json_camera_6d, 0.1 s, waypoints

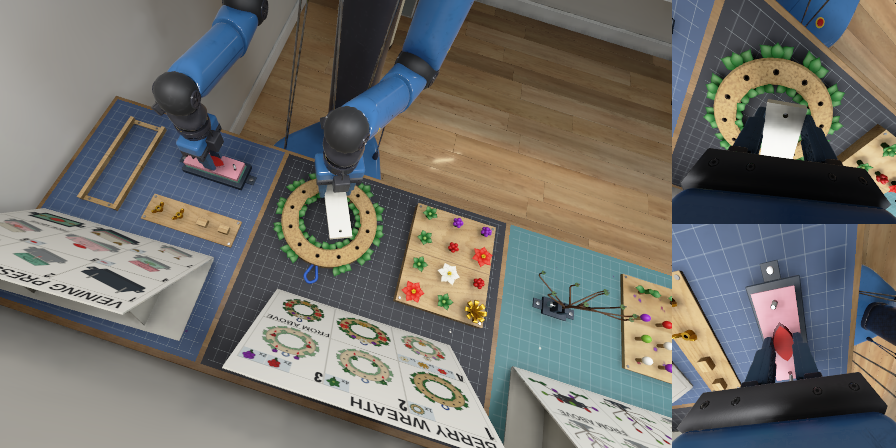R -305 -160 779, -8 33 94, 30 -89 34, 26. L -2 -81 731, -9 33 94, 99 -8 12, 50. Base. Camera 758, 9 -33 -94
{"right": {"position": [-0.305, -0.160, 0.779], "rotation": [-0.949, -0.315, 0.026, 0.304, -0.890, 0.341], "gripper": 0.026}, "left": {"position": [-0.002, -0.081, 0.731], "rotation": [-0.119, -0.939, 0.323, 0.989, -0.083, 0.122], "gripper": 0.050}, "base": [0.000, 0.000, 0.000]}

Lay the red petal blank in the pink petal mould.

{"right": {"position": [-0.305, -0.159, 0.781], "rotation": [-0.948, -0.318, 0.028, 0.308, -0.887, 0.345], "gripper": 0.024}, "left": {"position": [-0.002, -0.081, 0.731], "rotation": [-0.118, -0.940, 0.320, 0.989, -0.083, 0.123], "gripper": 0.040}, "base": [0.000, 0.000, 0.000]}
